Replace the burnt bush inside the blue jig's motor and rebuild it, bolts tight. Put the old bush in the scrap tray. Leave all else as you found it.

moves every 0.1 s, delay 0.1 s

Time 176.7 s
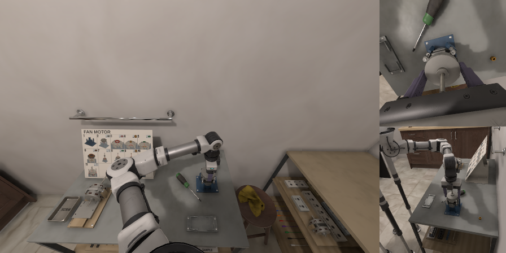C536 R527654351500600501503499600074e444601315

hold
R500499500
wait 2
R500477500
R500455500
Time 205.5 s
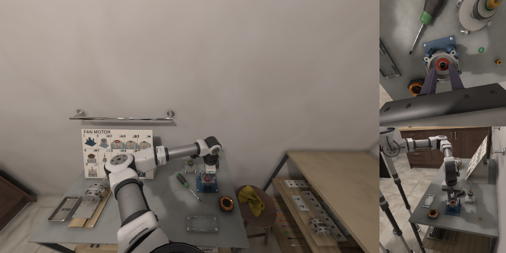C536 R527663351500600501503499600027e443597315

R500511500
hold
hold
R500500500500500500492
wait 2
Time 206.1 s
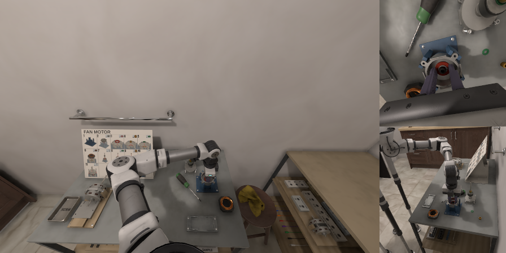C536 R527667351500600501503499600027e443599315

hold
R500500500500500500492
hold
R500500500500500500494
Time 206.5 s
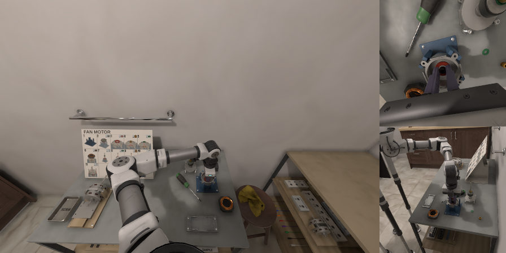C536 R527667351500600501503499600015e444599315

hold
R500499500500500500494
R500496500
R500492500
R500488501
R499486500
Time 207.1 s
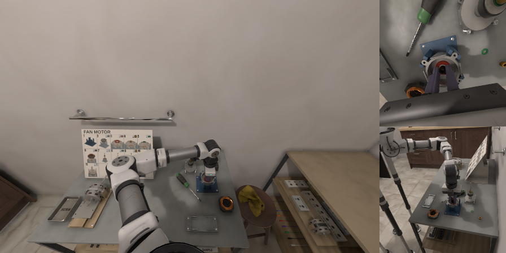C536 R527666351500600501503499600015e443599315

R499490500
R500496500
hold
hold
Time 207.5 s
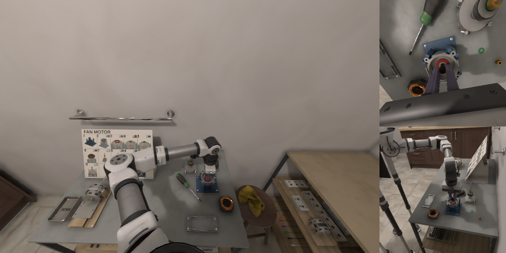C536 R527662351500600501503499600015e443597315

R490487498
R478475495
R462477492500500499500
R450489489e461495463
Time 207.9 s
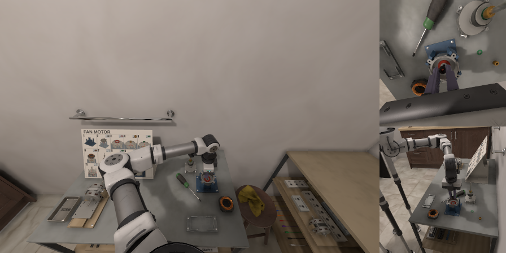C536 R523656350500600501504499600015e439594313

R444496488e459498456
R444497488500500500500e463498454
R444497488e467496453
R444497488500500500500e471497451
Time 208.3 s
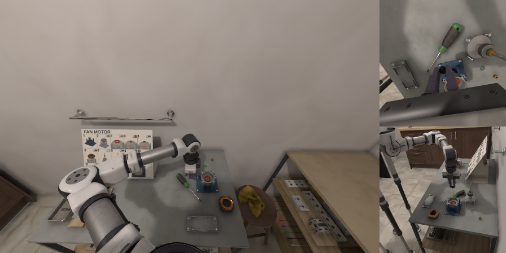C536 R500653346501600502504498600015e423592296

R444496489
R444496489
R444497488500499500500
R444496489
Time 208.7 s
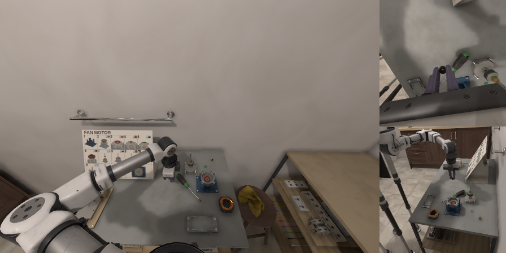C536 R476652341501600502504498600015e412591275

R445496489500500499500e489499454
R445496489
R444496489501500500500
R444496489
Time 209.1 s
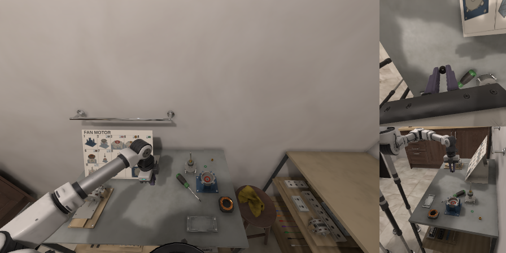C536 R453651337503600502503498600015e407590256

R444496489
R444497489500500500500
R444497489e500501475
R444496489
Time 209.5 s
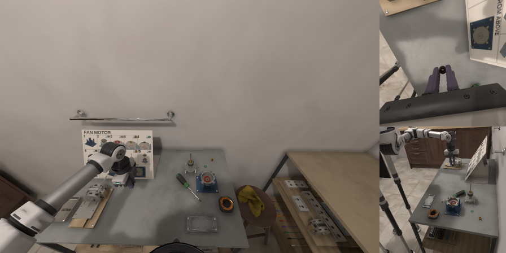C536 R429649332503600503503497600015e406588242

R443496489501500500500
R443495489
R444497489
R444496489500500500500
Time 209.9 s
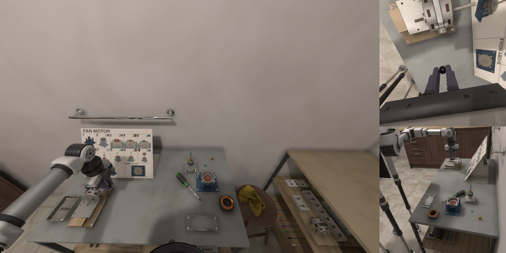C536 R405645327503600504504496600015e407586234

R444496489
R444496489
R443496489501499500500
R444497489
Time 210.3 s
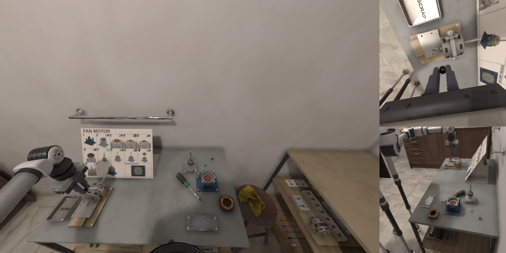C536 R381643323504600504504496600015e407585234

R446499490
R451502491
R460510493
R470520495
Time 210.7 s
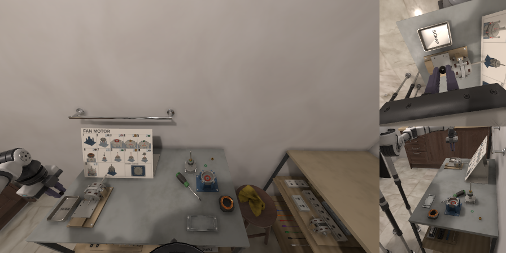C536 R359643318505600504503495600015e406585240

R481531497
R490538499
R497542500
R500540501
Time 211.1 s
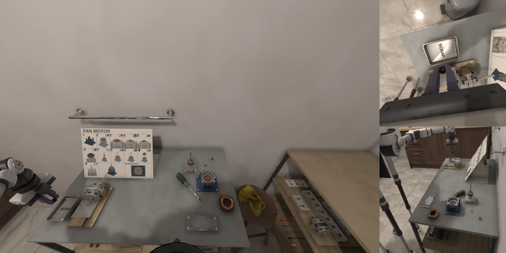C536 R350655316505600504503496600015e406590245

R500527501
R500512500
hold
hold
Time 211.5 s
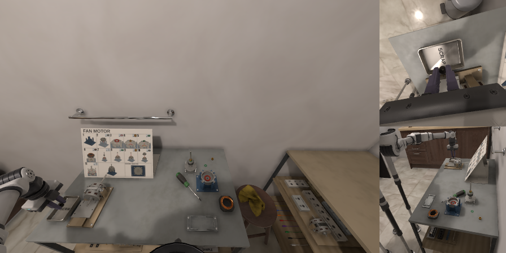C536 R350666316504600504503496600015e407596246

hold
R497510497498500502500
R495520494497500504500
R496526495497500503500
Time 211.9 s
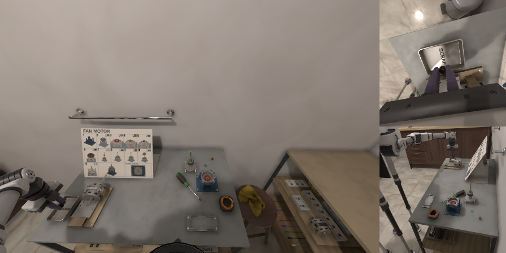C536 R349668316503600503503497600015e407596246

R498524498
R500516500
R500508501
hold
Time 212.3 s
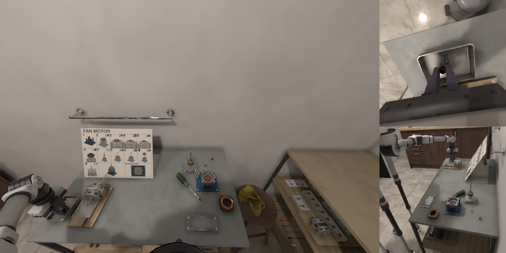C536 R348677314501600501503499600015e408600248

hold
R500501500500500500511
hold
hold
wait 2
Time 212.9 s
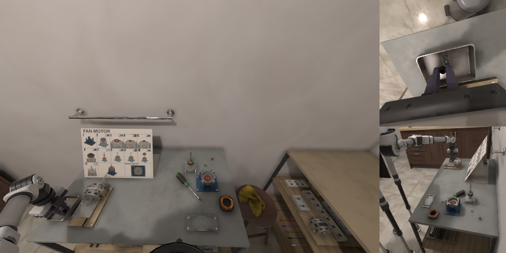C536 R348678315501600501503499600015e408601248

hold
R500498500
R500488500
R500477500500500500506
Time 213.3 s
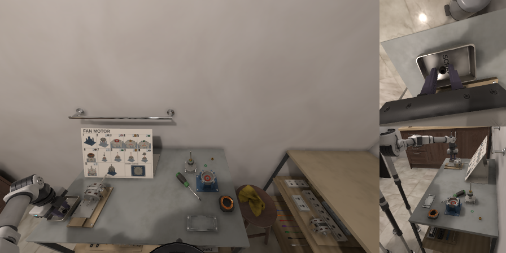C536 R348678315501600501503499600026e408601248

R500467504500500501500
R501462510
R503457515
R507455519500501501500
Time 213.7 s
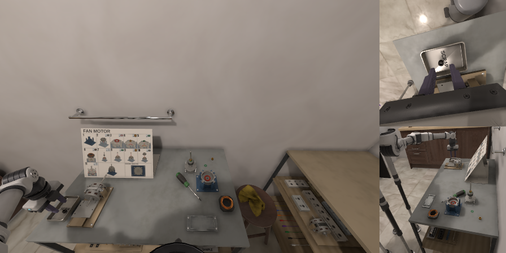C536 R348665316500600501503499600032e407594247

R516459520
R526467518
R537476518
R546482519
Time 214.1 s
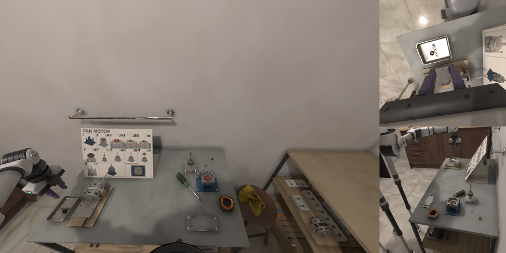C536 R355648324498600501504499600032e406586248

R552487519500500499500
R554490518
R554493518
R554494518e500498505
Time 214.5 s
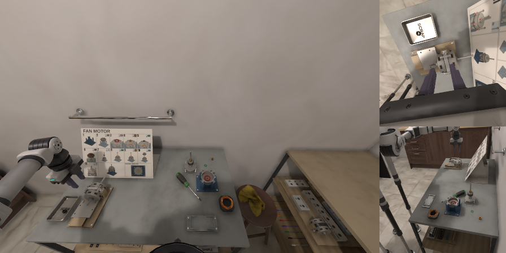C536 R375642332498600501504499600032e406581245

R555494518500500498500e500501509
R555494518
R554494518
R554495518
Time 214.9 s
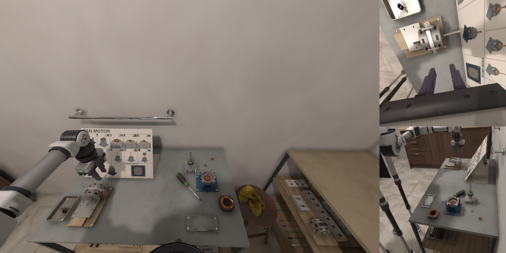C536 R398639340500600501503499600032e407581248

R554495518
R555495518
R554495518
R554495518
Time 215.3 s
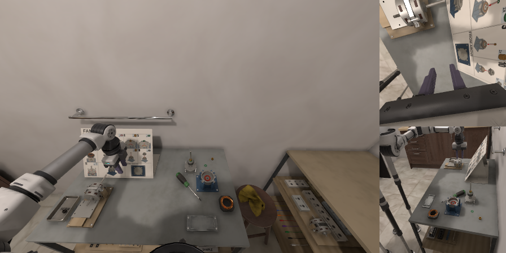C536 R421637347500600501503499600032e407578256

R554495518499500500500
R554495518
R554495518
R553495518
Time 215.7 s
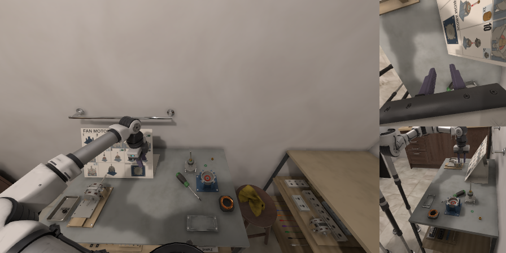C536 R444635355500600500503500600032e411576270

R553495519
R554496519e517501537
R554496519
R554497519
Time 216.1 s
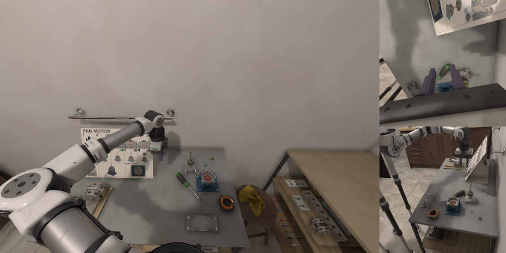C536 R467633362500600501503499600032e417575286

R553497519
R553498519
R552500519
R550504518
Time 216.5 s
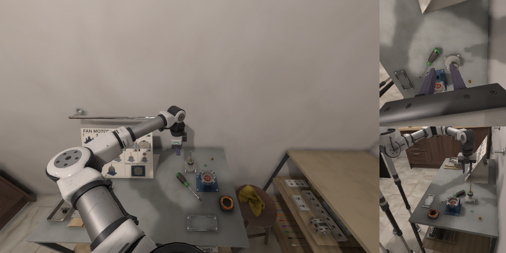C536 R490632370500600500503500600032e429574302

R546509518
R543515518
R540522519
R538528521
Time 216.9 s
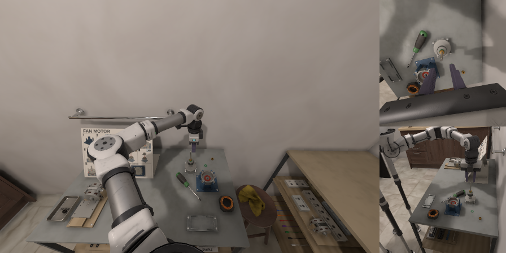C536 R510635377500600500503500600032e443576315

R537533522
R536537522
R536539522
R535539522
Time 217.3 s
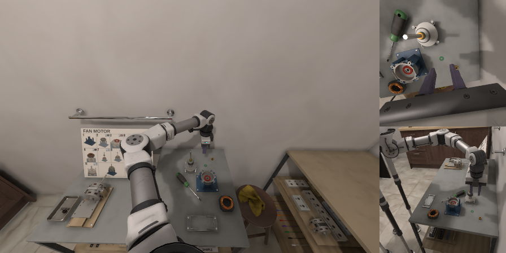C536 R526649386500600500503500600032e458583325

R534539522
R531536520
R520524513
R508510506
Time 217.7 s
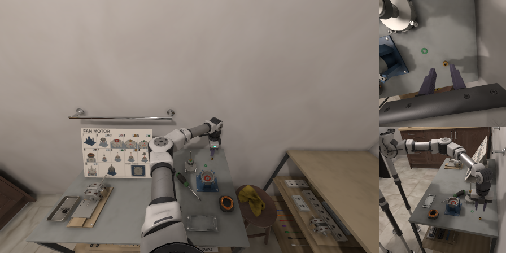C536 R540665395500600499503501600032e477592331

R501501502
hold
R500500501501500500500
hold
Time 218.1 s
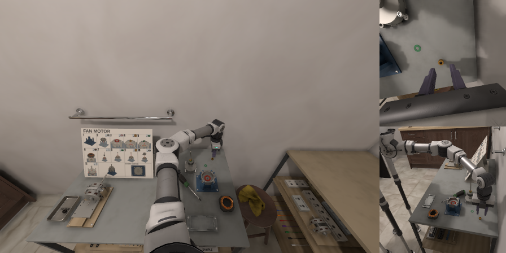C536 R542667396500600500503500600032e480594332

R499501500
R499509497
R499518495
R500522496
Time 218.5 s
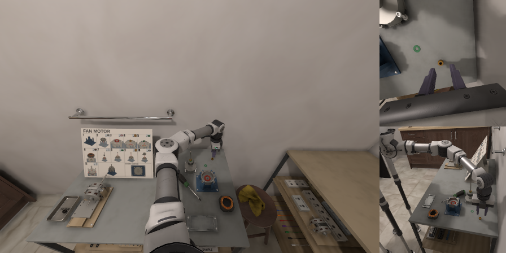C536 R542669396500600501503499600032e479594332

R500521499
R500515500
R500508500
R500503500
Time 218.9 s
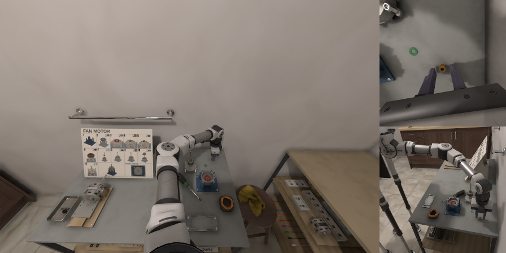C536 R542677395500600501503499600032e480598331

hold
hold
R500500500500500500492
hold
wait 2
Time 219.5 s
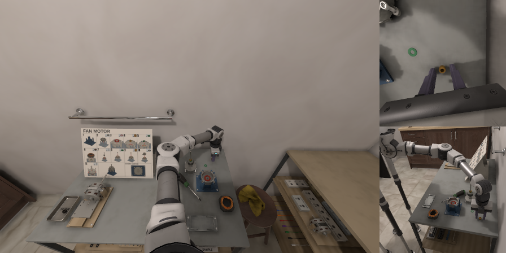C536 R542678395500600501503499600032e480599331

R500500500500500500492
R500500500500500500492
R500500500500500500492
R500500500500500500493
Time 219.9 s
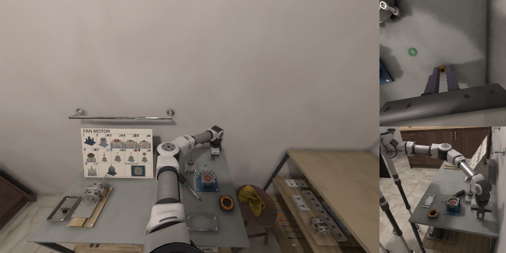C536 R542678395500600501503499600016e480599331

hold
R500500500500500500494
hold
R500496500
R500492500
R500488500
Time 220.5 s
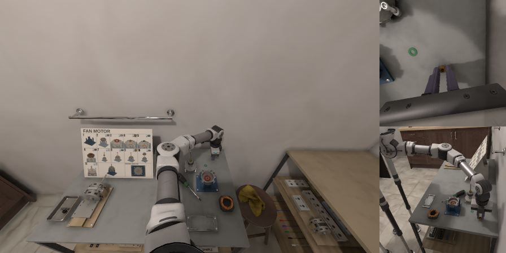C536 R542677395500600501503499600015e480598331

R500488499
R500491500
hold
R500500500
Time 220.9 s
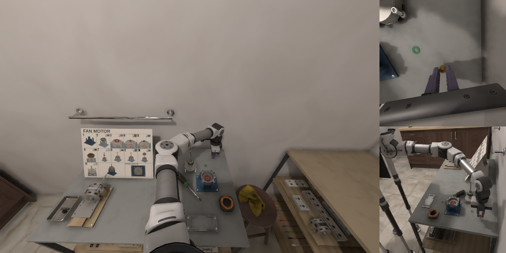C536 R542673395500600501503499600015e479596331

hold
hold
hold
R500508500
R500514500
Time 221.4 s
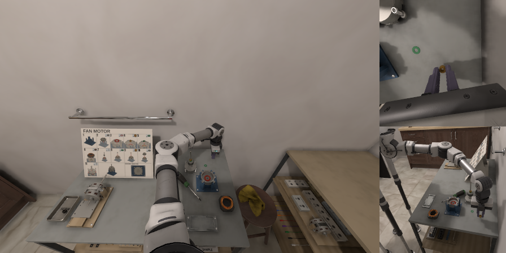C536 R542673395500600501503499600015e479596331

R500514500
R500508501500500500513
hold
hold
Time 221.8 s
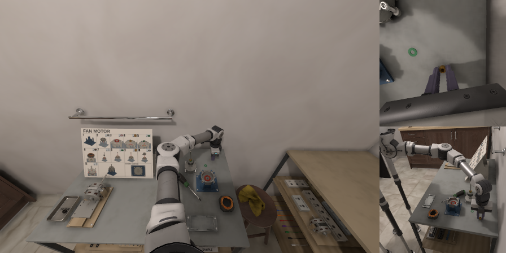C536 R542678395500600501503499600015e480598331

hold
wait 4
R499499500
hold
R499501500
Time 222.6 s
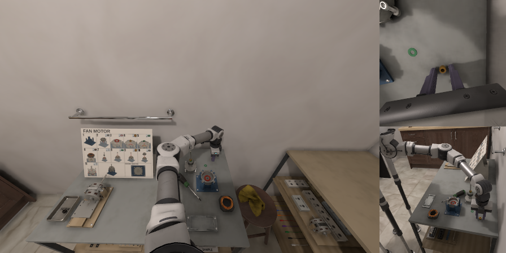C536 R542678395500600501504499600028e480598331

R499503500500500500492
R499503500
hold
hold
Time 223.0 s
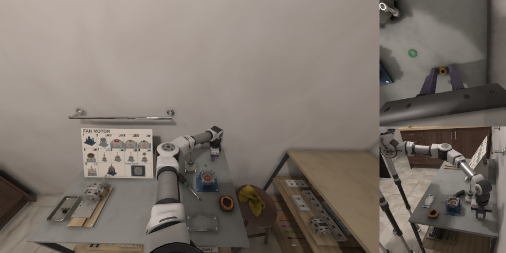C536 R541678395500600501504499600028e480599331

R501500500500500500492
R501500500500500500492
R500500500500500499493
hold
